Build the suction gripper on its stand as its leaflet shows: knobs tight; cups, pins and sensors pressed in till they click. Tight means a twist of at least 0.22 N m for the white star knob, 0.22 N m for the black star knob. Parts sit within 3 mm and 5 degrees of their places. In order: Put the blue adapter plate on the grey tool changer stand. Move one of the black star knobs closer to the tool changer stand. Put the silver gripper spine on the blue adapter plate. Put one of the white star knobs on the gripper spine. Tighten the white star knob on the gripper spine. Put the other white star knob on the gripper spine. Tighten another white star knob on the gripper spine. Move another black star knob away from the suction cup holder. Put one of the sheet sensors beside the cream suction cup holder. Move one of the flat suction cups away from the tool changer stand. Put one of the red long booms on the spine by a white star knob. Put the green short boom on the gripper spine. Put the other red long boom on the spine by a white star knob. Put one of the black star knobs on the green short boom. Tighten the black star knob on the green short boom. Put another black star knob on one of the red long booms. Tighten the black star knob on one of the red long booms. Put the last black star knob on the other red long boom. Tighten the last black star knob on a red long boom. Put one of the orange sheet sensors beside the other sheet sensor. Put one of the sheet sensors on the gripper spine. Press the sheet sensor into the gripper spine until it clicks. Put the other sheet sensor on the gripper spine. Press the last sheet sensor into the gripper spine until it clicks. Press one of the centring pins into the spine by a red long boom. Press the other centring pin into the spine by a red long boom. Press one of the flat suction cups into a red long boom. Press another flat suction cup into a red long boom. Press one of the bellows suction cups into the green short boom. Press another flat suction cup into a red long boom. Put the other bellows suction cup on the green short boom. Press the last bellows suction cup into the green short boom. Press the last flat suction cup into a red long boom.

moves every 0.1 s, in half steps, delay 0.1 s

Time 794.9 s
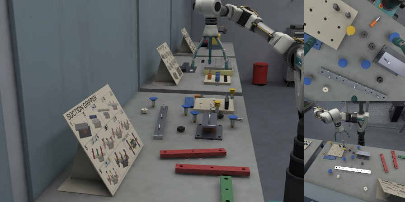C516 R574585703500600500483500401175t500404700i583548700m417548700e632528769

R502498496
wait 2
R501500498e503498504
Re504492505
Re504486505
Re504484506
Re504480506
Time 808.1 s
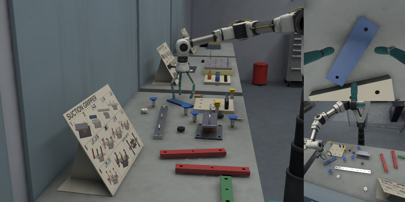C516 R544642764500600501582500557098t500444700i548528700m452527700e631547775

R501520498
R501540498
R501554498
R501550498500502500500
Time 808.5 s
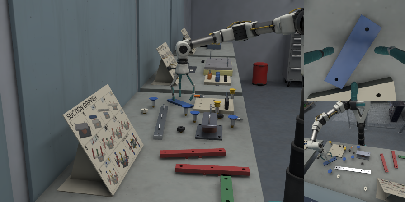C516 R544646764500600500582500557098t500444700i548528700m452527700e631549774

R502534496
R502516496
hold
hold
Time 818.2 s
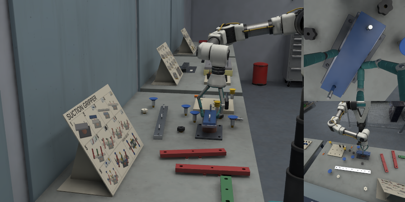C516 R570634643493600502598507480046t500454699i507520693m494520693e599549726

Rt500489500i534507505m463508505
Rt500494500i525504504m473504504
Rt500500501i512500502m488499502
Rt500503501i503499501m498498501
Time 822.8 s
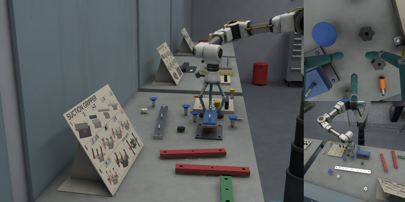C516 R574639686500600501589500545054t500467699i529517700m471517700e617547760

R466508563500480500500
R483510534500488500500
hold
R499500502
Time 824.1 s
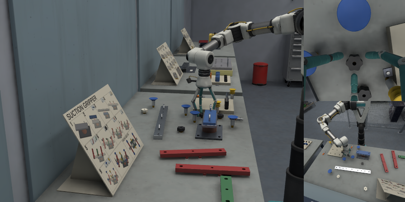C516 R567649698500600501582500557054t500467699i529517700m471517700e620550764

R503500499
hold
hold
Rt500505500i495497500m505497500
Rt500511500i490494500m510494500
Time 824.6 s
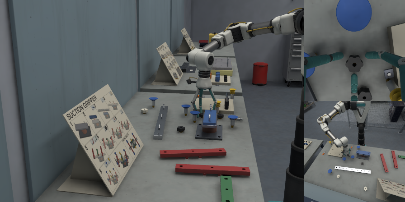C516 R567650698499600501582500557054t500467699i529517700m471516700e620550764

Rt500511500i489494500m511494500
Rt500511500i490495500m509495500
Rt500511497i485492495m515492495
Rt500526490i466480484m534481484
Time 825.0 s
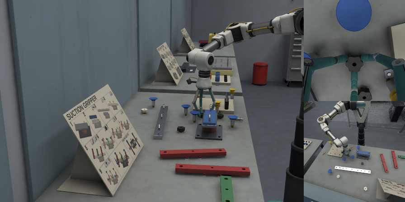C516 R567650698499600501582500557030t500479700i518511700m481511700e620550764

Rt500541479i449470467m552470467
Rt500544478i445468464m555468464
R502486496i445467463m555467463
R502466496t500541481
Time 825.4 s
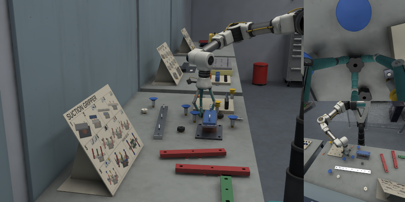C516 R567650698499600501582500557026t500483697i517511699m483511699e620550764

R501450498t500540481
R501446498
R501458498
R502474496
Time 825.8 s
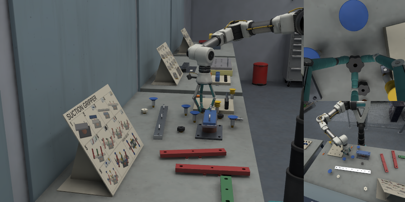C516 R567643699499600501582500557026t500483697i517511699m483511699e621547765

hold
hold
hold
hold
R502470496
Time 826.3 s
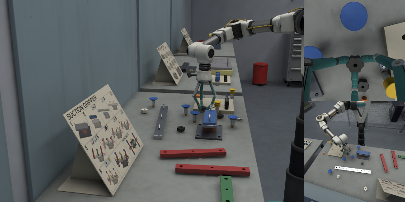C516 R567641698499600501582500557026t500483697i517511699m483511699e621546765

R503442495
R508408479501500498500
R515396461
R526404430
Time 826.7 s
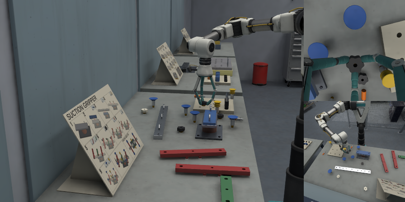C516 R567631697500600501582500557026t500483697i517511699m483511699e621543766

R537428405502500496500
R546458384e449482441
R548482374
R550498371t500540482i445467462m556467462
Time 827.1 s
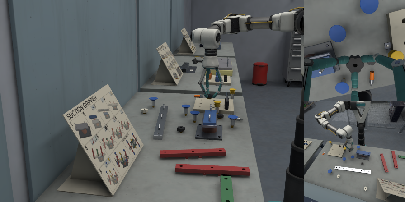C516 R573620682501600501582499557026t500483697i517511699m483511699e615538760

R551506369501500498500
R551508369
R551508369501500498500
R552506372
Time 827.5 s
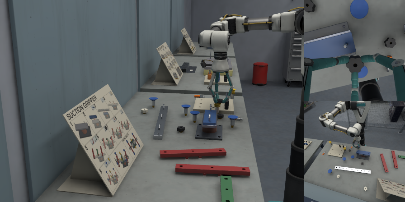C516 R581621660502600502582497557026t500483697i517511699m483511699e605539745

R552506372
R551510373
R549518377501500498500
R546532389
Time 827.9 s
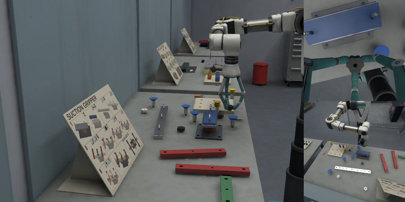C516 R589623639502600503582497557026t500483697i517511699m483511699e598541727

R537546405
R528562431
R517572457
R509576478500500500500t500539483
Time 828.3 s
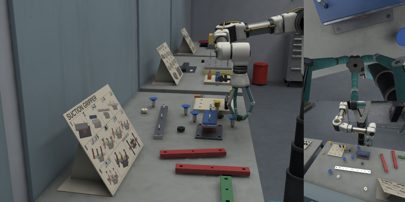C516 R595631624503600503582495557026t500483697i517511699m483511699e595546711

R505576491
R504570497
R503564499
R504550497
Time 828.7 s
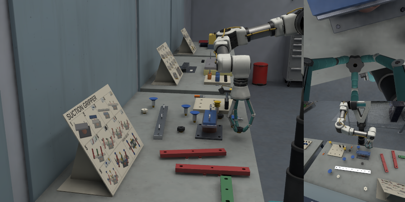C516 R596644623504600504582495557026t500482697i517511699m483511699e596554708

R502536496500500500500
hold
R501508498
hold
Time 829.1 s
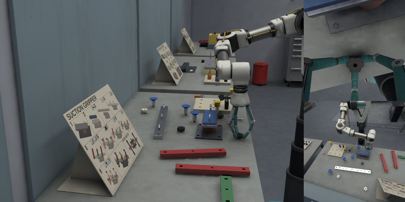C516 R596650623504600503582495557026t500482697i517511699m483511699e597558707

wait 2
Rt500530488i456474474m545474474
R501496498t500510497i484490494m517491494
R501494498t500499500i500500501m500500501
Rt500499500i501501500m499501500
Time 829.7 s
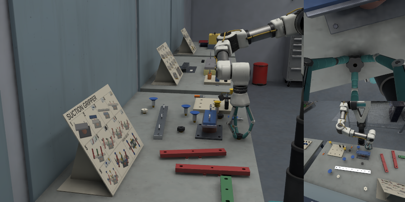C516 R596650623504600503582495557027t500481697i517511699m483511699e597558707

Rt500499500i501501500m499501500
Rt500499500i501501499m499501499
Rt500494500i506503499m494503499
Rt500488502i509504500m491504500
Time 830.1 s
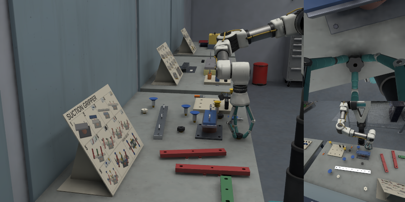C516 R596650623504600503582495557033t500479697i520513699m480513699e597557707

hold
Rt500495501
R502482496t500496500i504502500m496502500
R502454496t500491500i508504500m492504500
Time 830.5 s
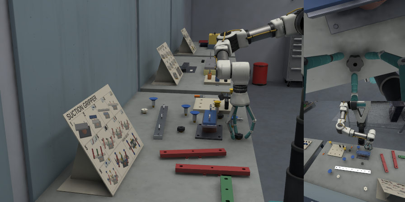C516 R596650623504600503582495557052t500468699i528517699m472517700e597557707

R501432498t500486500i512506500m488506500
R503428499i509505500m491505500
R503442499
hold
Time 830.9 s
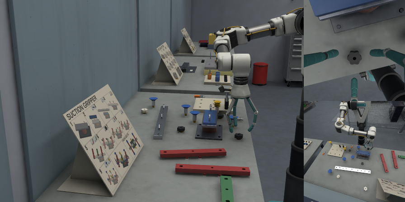C516 R596640623503600503582495557078t500454699i539523699m461522699e596553708

hold
hold
hold
hold
B503505504
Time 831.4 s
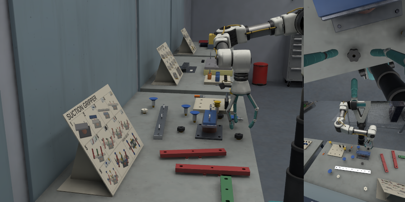C516 R596637623504600503582495557079t500454699i540523699m460523699e596551708

B507514511
B513525520
B518535528
R498500486 B522543534
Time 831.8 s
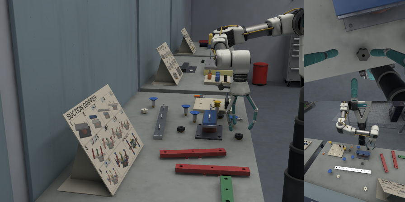C516 R593637614503600503580496560079t500454699i540523699m460523699e590551700

B525550540
B527555545
B529558547
B530560549
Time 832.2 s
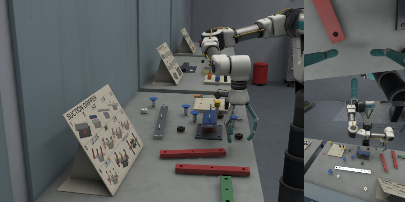C516 R584637581503600504572495570079t500454699i540523699m460523699e572551668

B530560549
B529558548
B527555545
B525550541
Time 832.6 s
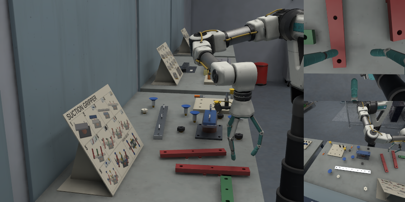C516 R578637544503600505561495579079t500454699i540523699m460523699e554551629

B522543535
B518534528
B513525520
B507515512
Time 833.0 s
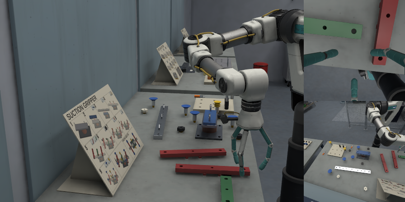C516 R578637517502600505553494585079t500454699i540523699m460523699e544551599

hold
hold
hold
hold
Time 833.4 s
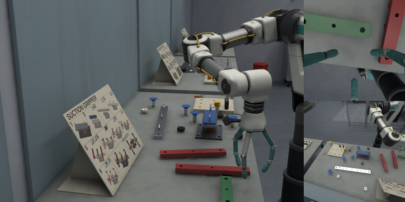C516 R578637515502600505552495585079t500454699i540523699m460523699e543551593

hold
hold
hold
hold
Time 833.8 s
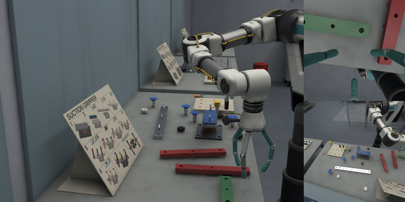C516 R578637515502600505552495585079t500454699i540523699m460523699e543551593

hold
hold
R492498525500506500500
R482498554500510500500
R467496591499518502500
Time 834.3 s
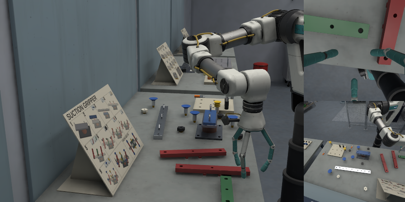C516 R577637516502600505553495585079t500454699i540523699m460523699e543551593

R460496614499522502500
R455494628501524503500
R453494631502524501500
R453494631502526501500
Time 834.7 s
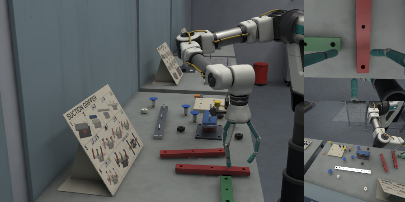C516 R570636535501600504563496578079t500454699i540523699m460523699e539549612

R452496630502526501500
R453496631501526503500
R453494631501526503500
R453494631502526501500e532476649
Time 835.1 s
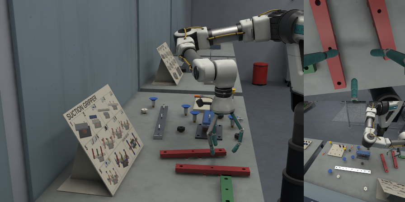C516 R562636557501600503574497567079t500454699i540523699m460523699e538547636

R453494631500526500500
R453496631500526500500
R453496631500526500500
R452494630501524503500
